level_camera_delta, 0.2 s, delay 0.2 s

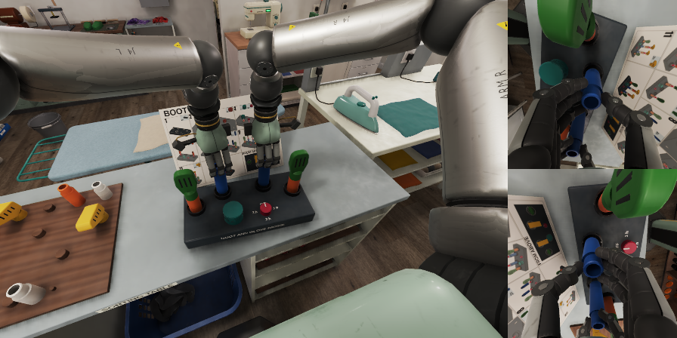R 32 432 449, 2 100 -2, 23 -3 -97, 25, tips 0 -21 145, 23 13 145, 0 22 147, -23 14 146. L -109 432 415, 2 100 -2, -43 2 90, 24, tips 0 20 145, 23 -15 145, 0 -21 147, -23 -16 146. Base. Camera 1478, 0 73 68, 100 0 0

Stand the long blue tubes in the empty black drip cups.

R500522500499499500485t500503500i500502501m500493498r500502501 L500523499500500500485t500495498i500500500m500508498r500501500 B500500500
